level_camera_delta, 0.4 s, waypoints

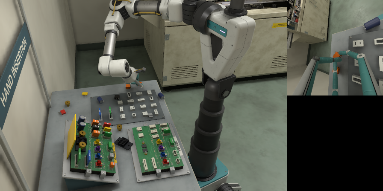R -33 849 1221, 28 71 65, -30 70 -65, 27, tips 0 19 187, 17 11 201, -17 10 200. Base. Camera 892, 0 61 79, 100 1 0

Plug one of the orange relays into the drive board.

R505482475501538531485t500500500i489499497m511499497 B500500500
